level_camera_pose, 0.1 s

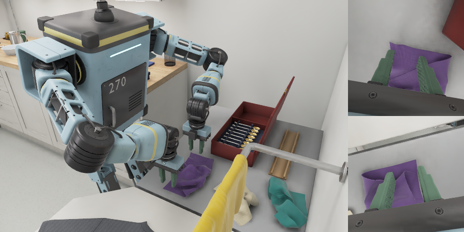R -39 710 731, 1 100 -1, -86 1 52, 37. L 80 710 926, -1 100 1, 85 1 -52, 37. Base. Camera 750, -1 50 86, 100 2 0
R490677433501600499414501552037 L520677481499600501585501448037 B500500500

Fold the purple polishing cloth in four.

R491680432501600499414501552037 L520680481
